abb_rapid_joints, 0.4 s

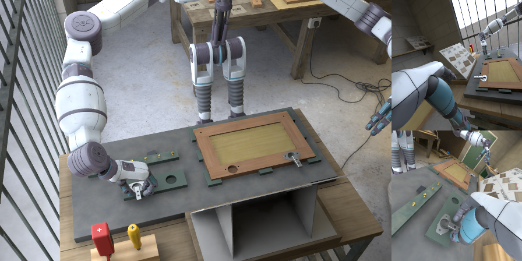R joints 91 58 -102 57 135 -76 -103, 692 -527 76, 0 0 -100, 0 100 0, 28, tips 21 34 153, 30 82 155, 6 82 155. L joints 53 53 -33 83 111 -68 -43, 713 318 190, -4 -42 -91, -55 76 -33, 119, tips 21 14 152, 30 -130 154, 6 -130 154. Torso joints 555. Base. Camera 1407 -522 1078, -67 18 -72, 26 96 0
T_ROB_R: MoveAbsJ [91.3,58.0,-101.9,57.3,135.3,-75.8,-102.7], vmax, fine, tool0;
T_ROB_R: g_MoveTo 27.7;
T_ROB_R: Set_thumb [21.1,34.1,153.4];
T_ROB_R: Set_index [29.7,82.2,154.8];
T_ROB_R: Set_middle [5.7,82.1,154.6];
T_ROB_L: MoveAbsJ [52.5,53.1,-33.4,83.0,111.0,-67.9,-43.2], vmax, fine, tool0;
T_ROB_L: g_MoveTo 119.0;
T_ROB_L: Set_thumb [21.4,13.5,151.9];
T_ROB_L: Set_index [29.9,-129.6,153.6];
T_ROB_L: Set_middle [5.8,-130.1,154.5];
Set_torso [554.6];
Set_base [0.0,0.0,0.0];

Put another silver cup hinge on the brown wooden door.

T_ROB_R: MoveAbsJ [90.5,57.7,-101.6,56.9,135.3,-75.5,-103.2], vmax, fine, tool0;
T_ROB_R: g_MoveTo 27.0;
T_ROB_R: Set_thumb [21.2,35.5,153.4];
T_ROB_R: Set_index [29.7,80.7,154.9];
T_ROB_R: Set_middle [5.7,81.0,154.7];
T_ROB_L: Set_index [30.0,-129.6,153.6];
Set_base [0.0,-0.1,0.0];
